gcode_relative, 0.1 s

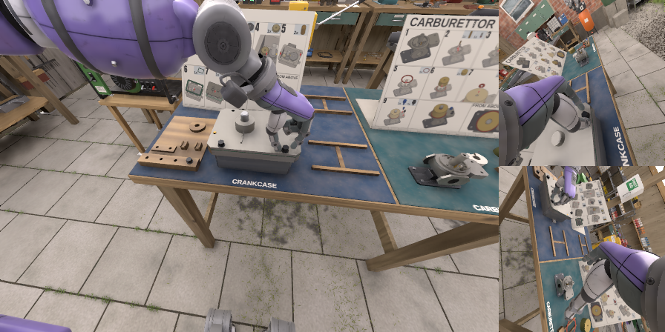R 348 -386 243, 27 -32 -91, 76 65 0, 96, tips 15 -12 123, 21 106 124, 4 106 125, -13 107 122. L 456 -34 106, 1 -4 -100, -29 96 -4, 9, tips 15 -30 124, 15 -65 125, 7 -43 70, -10 -40 65. Base. Camera 185 10 356, 63 8 -77, 13 -99 0

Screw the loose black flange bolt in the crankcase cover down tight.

T2 G91 G1 X-0.8 Y-0.1 Z-0.2 A0.1 B0.1 C7.6 S8.9
